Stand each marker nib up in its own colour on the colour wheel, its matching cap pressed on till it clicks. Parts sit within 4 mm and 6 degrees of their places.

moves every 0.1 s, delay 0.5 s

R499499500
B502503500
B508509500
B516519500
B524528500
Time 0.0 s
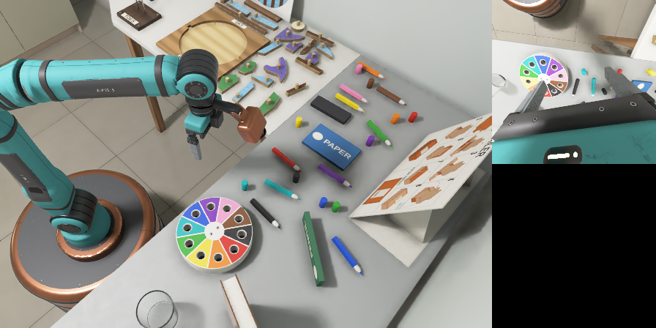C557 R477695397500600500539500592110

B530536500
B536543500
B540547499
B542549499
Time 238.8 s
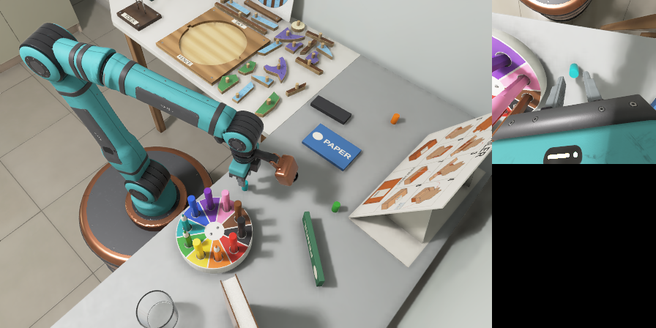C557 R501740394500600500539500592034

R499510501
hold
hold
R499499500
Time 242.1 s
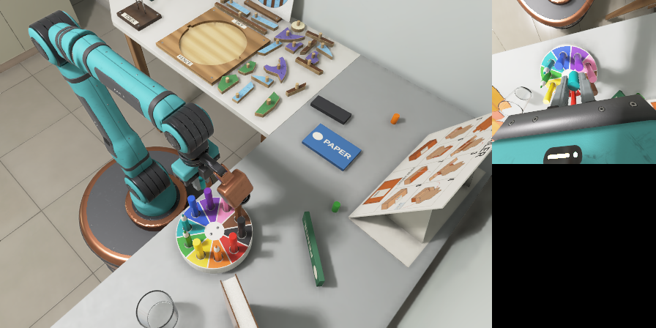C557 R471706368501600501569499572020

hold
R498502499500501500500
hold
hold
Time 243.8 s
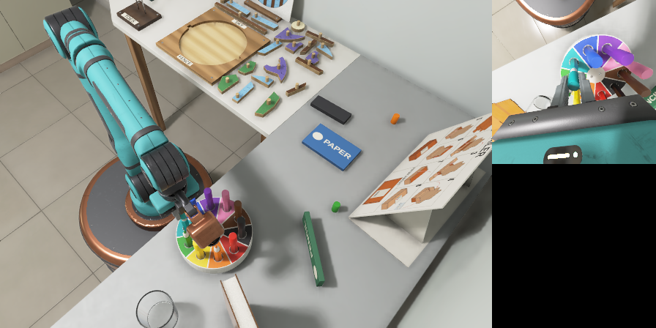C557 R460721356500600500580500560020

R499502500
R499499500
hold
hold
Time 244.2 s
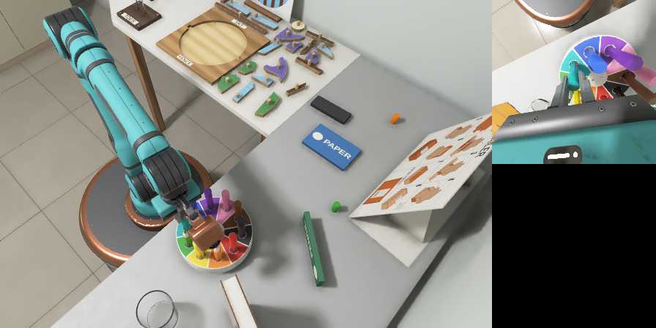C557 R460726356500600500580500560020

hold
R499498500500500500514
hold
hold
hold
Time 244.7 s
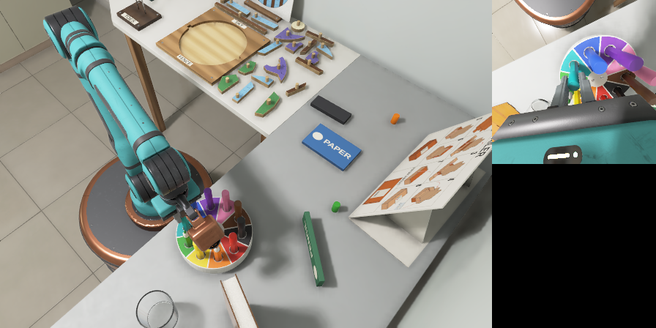C557 R460726356500600500580500560020

R499496501
R499491501
R500481501
R501470502
R508464505500498500500
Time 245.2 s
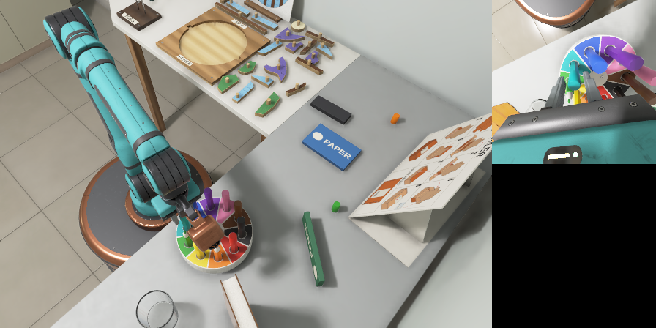C557 R460725356500600500580500560034

R519464511500496500500
R533470519500494500500
R546478528500492500500
R554485534500490500500
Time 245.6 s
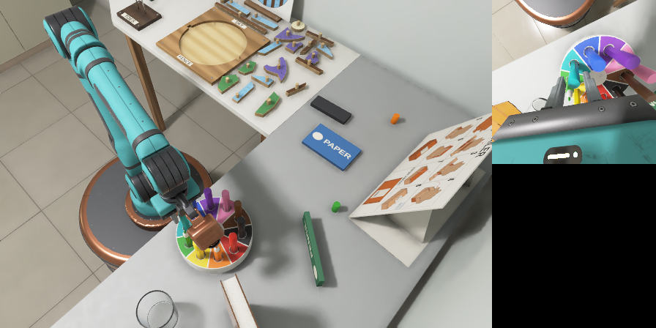C557 R460723356500600500580500560034

R559492537500489500500
R561498539500489500500
R562502539501489499500
R562504540501489499500
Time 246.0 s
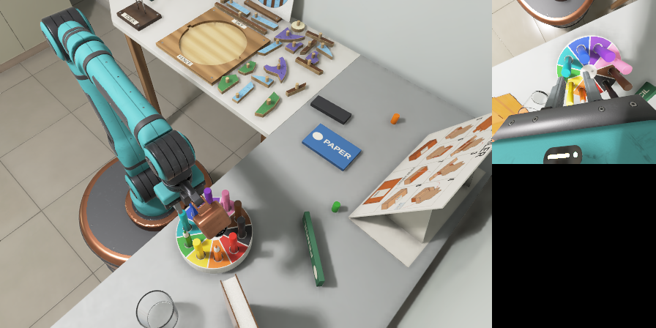C557 R465712358500600500578500563034

R562506540501489499500
R561507540501489499500
R561508539501489499500
R561509539501489499500
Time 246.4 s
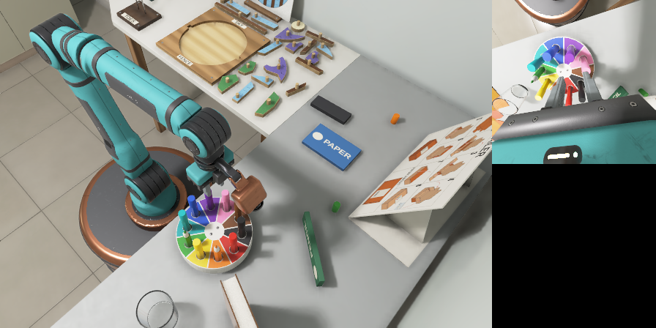C557 R484708370499600499570501572034

R562510540501489499500
R562511540501489500500
R562511540500489500500
R561511539500489499500
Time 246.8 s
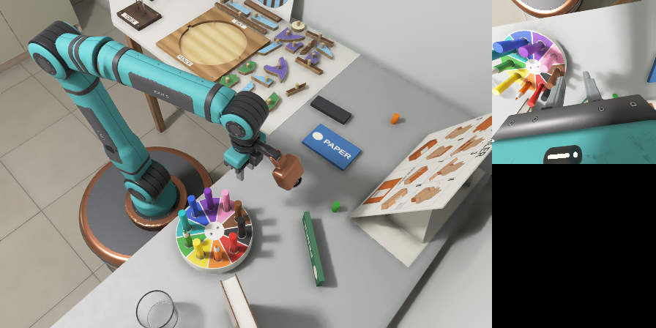C557 R504710382499600499560501580034

R561511539501489499500
R560512539501490499500
R561512538501490499500
R561513538501489500500
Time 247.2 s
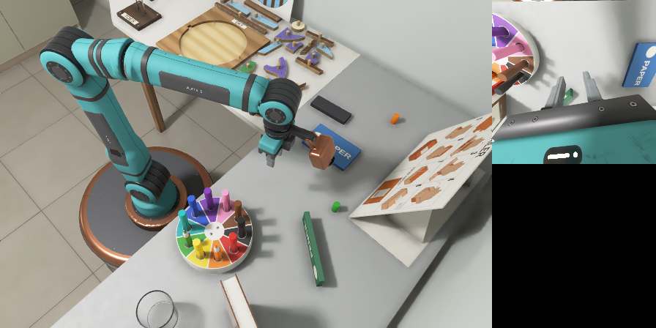C557 R527714397499600500548501588034

R561513538501489500500
R561514538500489500500
R561513538500490499500
R561513538500490499500
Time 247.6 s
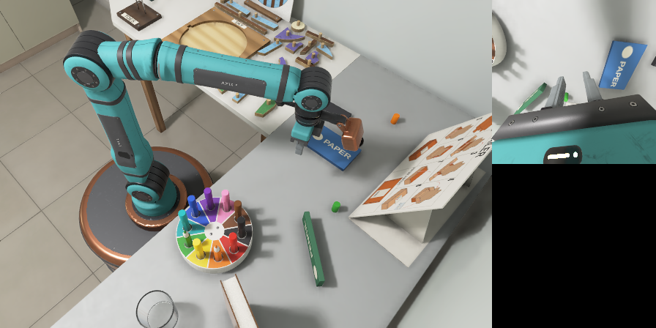C557 R544717408499600500538501592034

R560513538501489499500
R560514537501489499500
R560515536501490499500
R560515536500490500500
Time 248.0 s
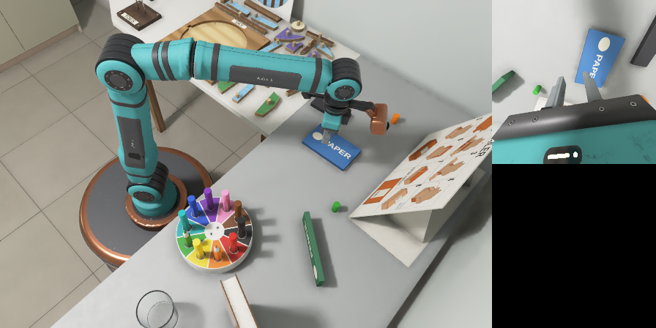C557 R565721420499600500527500596034

R560516536500490500500
R560516536500490500500
R559517535501490499500
R557517533501490499500
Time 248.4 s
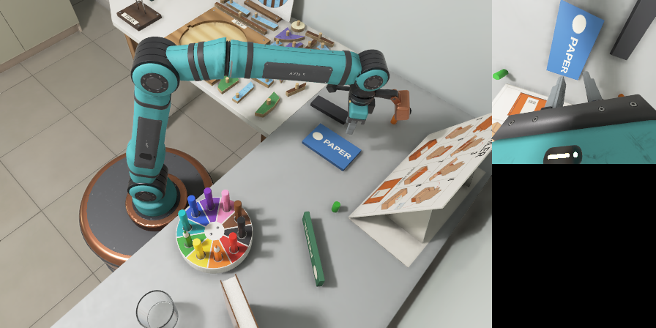C557 R585726433499600500515500599034

R554517530501491499500
R547515527500492500500
R538513522500494500500
R528509516500495499500
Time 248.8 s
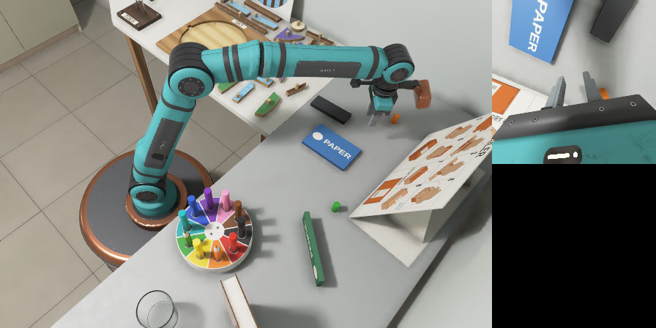C557 R605731445499600499503501600034

R519506510
R511503506500498499500
R506501503
hold
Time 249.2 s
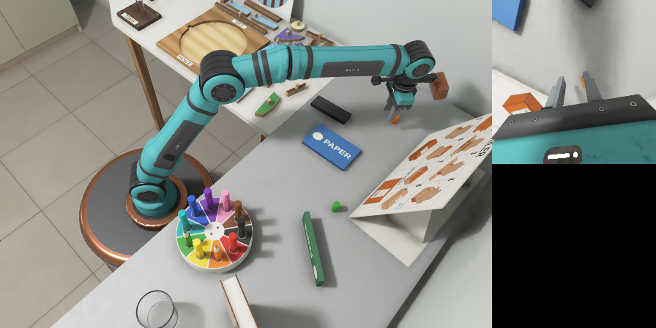C557 R624737456499600500493500600034

hold
hold
R498506500
R498514500
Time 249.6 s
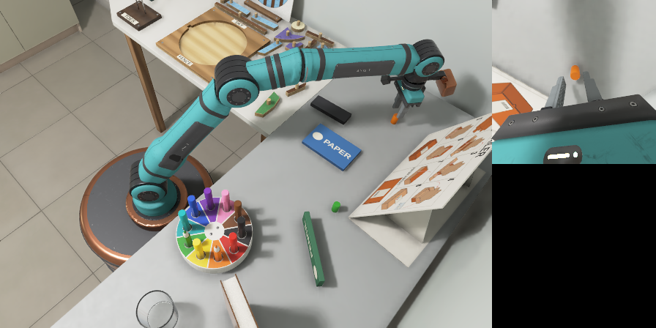C557 R632740460500600500488500599034

R498522500
R499524499
R499521499
R499516499
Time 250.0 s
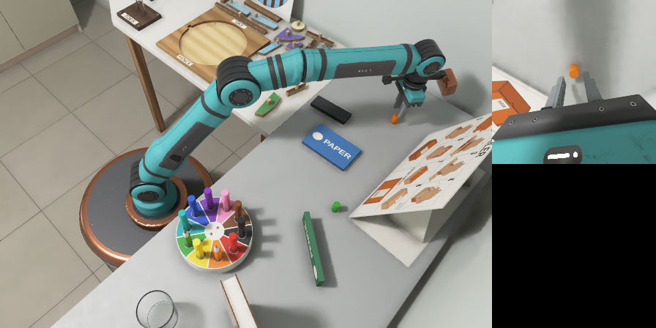C557 R633741461500600500488500599034

hold
R499503500
hold
hold
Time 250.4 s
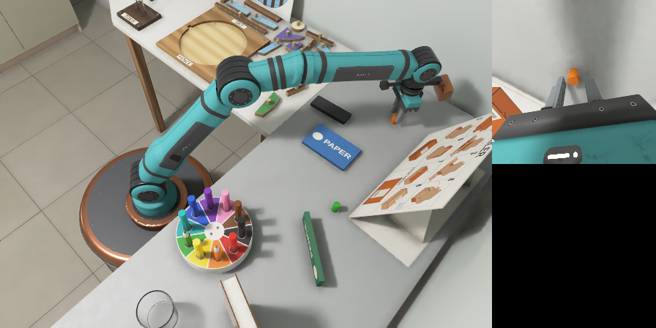C557 R632748461500600500488500599034

R499498500501500500466
hold
hold
R498499499500500500500
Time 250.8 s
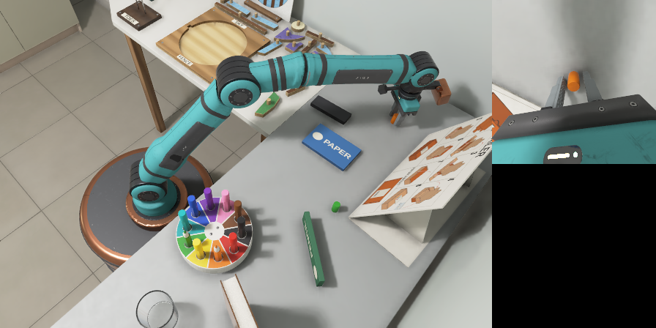C557 R633751461500600500488500599034

hold
hold
R499495500
R499490500
R497482498
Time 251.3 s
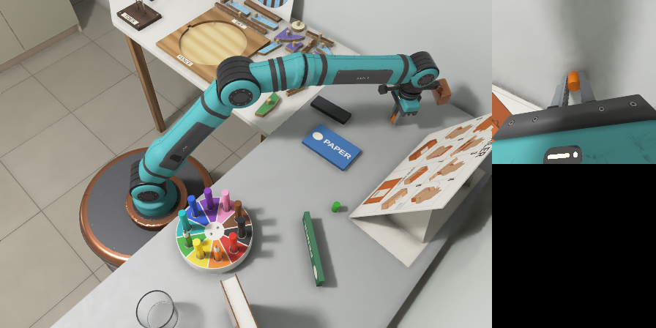C557 R633751461500600500488500599020

R492473495500501500500
R483467488500502500500
R471463479500504500500
R460464471500505500500
R451467465500506500500
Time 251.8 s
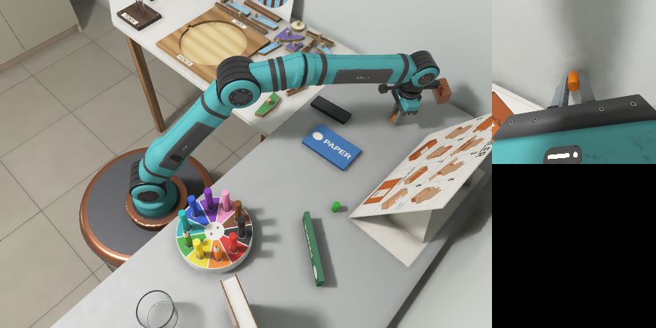C557 R632750461500600500488500599020

R447471462500507500500
R445474461500507500500
R445477460500507501500
R444478460500507501500
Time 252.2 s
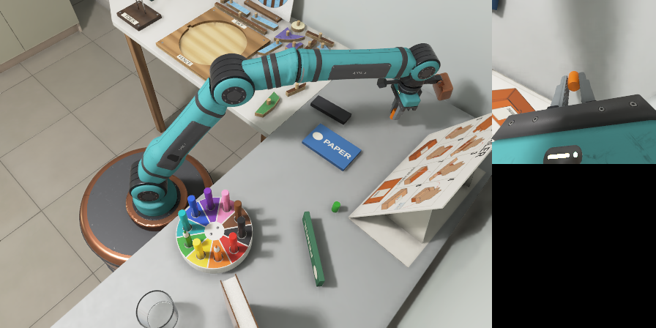C557 R627740456500600500490500600020

R444479460499507501500
R443480459499507500500
R443481459499507500500
R443482459500507500500
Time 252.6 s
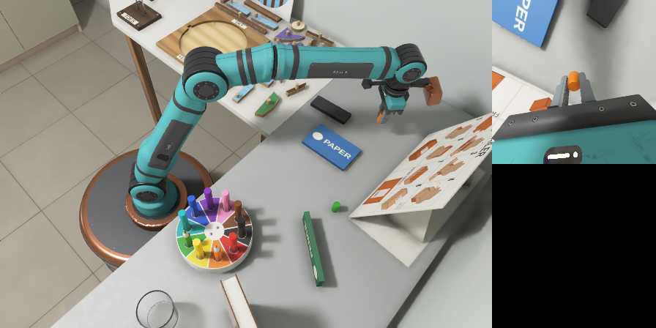C557 R610731444500600500498500600020

R443483459500507501500
R443483459500507501500
R443484458499507501500
R443484459499507500500
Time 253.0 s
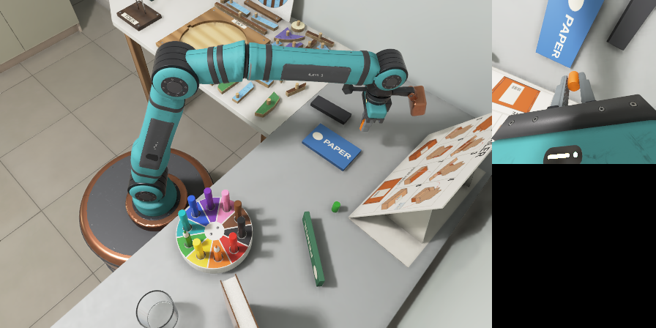C557 R592725431499600500506500600020

R443484459499508500500
R443485458500508500500
R444485458500508501500
R444486458500507501500
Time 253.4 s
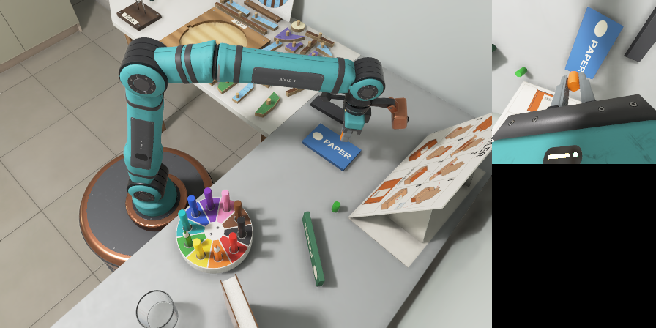C557 R574720417499600500514500599020

R444486458499507501500
R444487458499507500500
R444488458499508500500
R444489457500508500500
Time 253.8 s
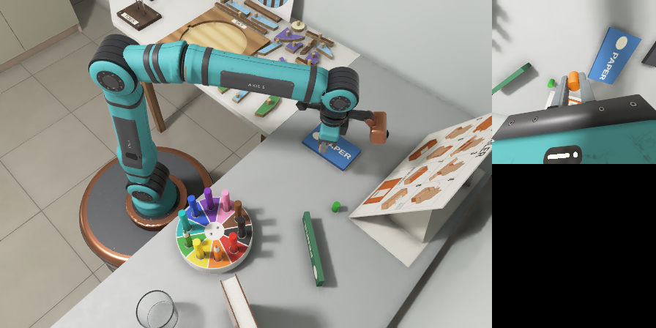C557 R555715404499600500523500597020

R444490456500508501500
R444490456499507501500
R445491455499507501500
R446493455499508500500
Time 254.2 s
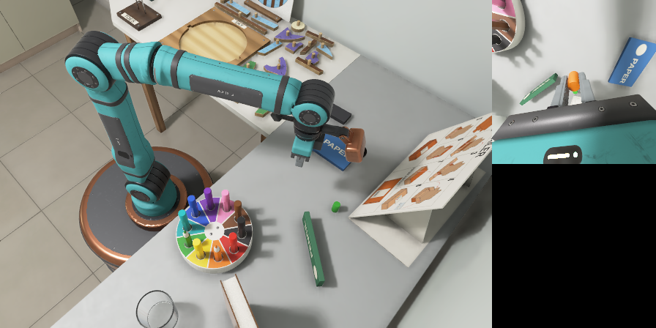C557 R537711390499600500531500595020

R447495453499508500500
R447497452499509500500
R449501451499509501500
R451504450499509501500
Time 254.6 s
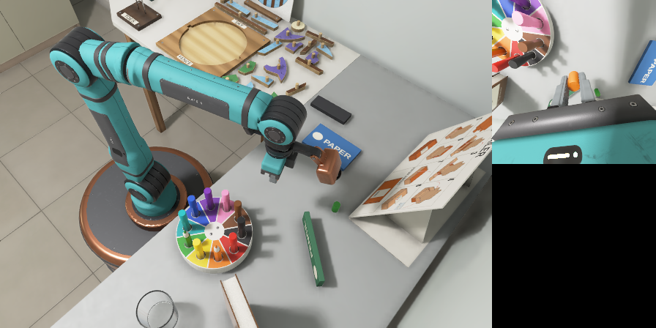C557 R519708375499600501540500592020

R456508450499508500500
R462512452500508500500
R470515458500507500500
R478516464499506500500
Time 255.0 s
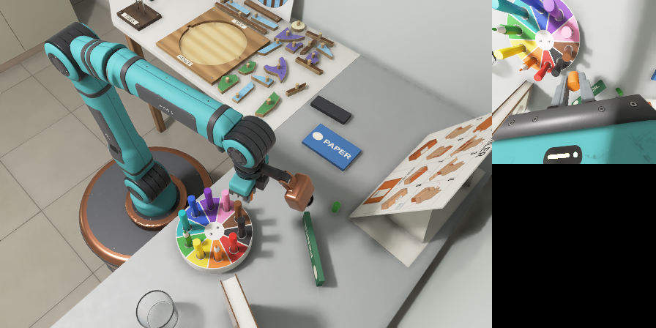C557 R502707360499600501548500588020

R485514473499505500500
R491510481
R496507489
R498503495
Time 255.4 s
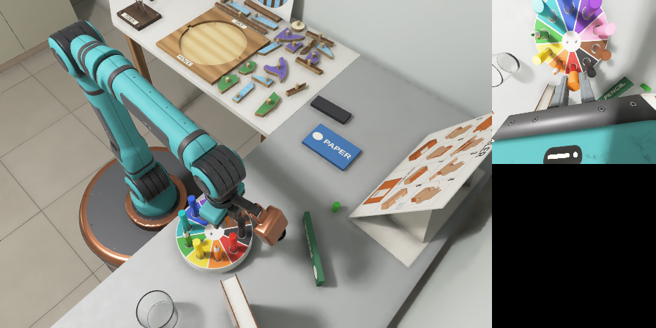C557 R488710344500600501557499582020

hold
hold
hold
hold
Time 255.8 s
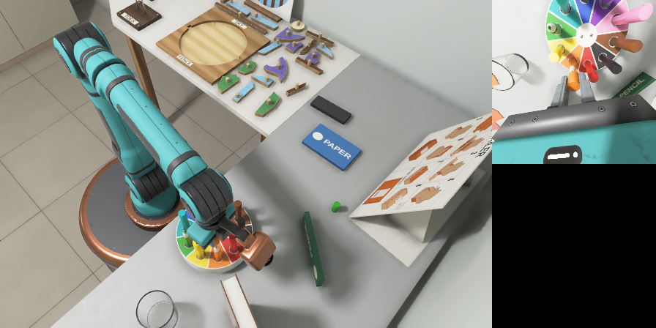C557 R483714335500600501561500579020

hold
hold
R500499501
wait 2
R499502502
R499505502500501499500
R499511502
R500515501
R500518501
R500518501
